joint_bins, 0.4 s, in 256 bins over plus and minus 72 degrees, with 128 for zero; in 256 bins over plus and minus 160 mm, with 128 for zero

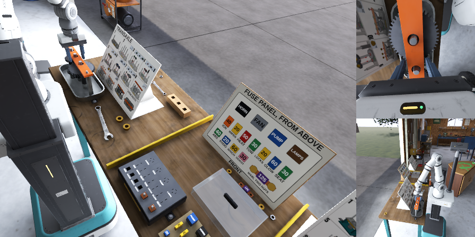R joints 49 8 142 0 30 -55, 262 -236 154, 0 0 -100, -11 99 0, 51. Torso joints 578. Base. Camera -777 -122 774, 56 -43 -71, -49 -86 13

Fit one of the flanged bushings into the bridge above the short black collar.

126 126 115 128 144 124 100 128 128 128 128
